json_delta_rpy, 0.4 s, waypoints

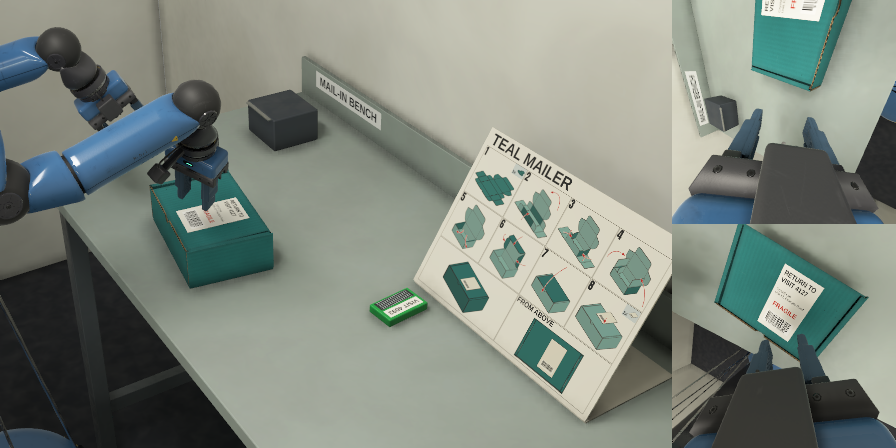R 480 -60 150, 2 35 -94, 70 -67 -24, 38. L 418 151 170, 53 5 -85, -84 -7 -53, 60. Base. Camera 201 -1546 1055, 28 79 -54, 94 -33 1

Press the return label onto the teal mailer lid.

{"right": {"position": {"x": 1.0, "y": -42.4, "z": 28.2}, "rotation": {"roll": 0.7, "pitch": -2.6, "yaw": -1.0}, "grip": 0.64}, "left": {"position": {"x": 0.4, "y": -0.2, "z": -0.3}, "rotation": {"roll": 0.0, "pitch": 0.1, "yaw": 0.0}}}
